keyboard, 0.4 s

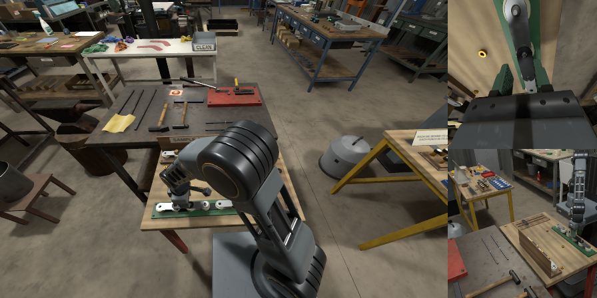R -158 639 289, 1 100 0, 5 0 -100, 39. Base. Camera 724, 0 75 66, 100 0 0

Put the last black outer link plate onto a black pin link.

> d100 r7 w45 z6
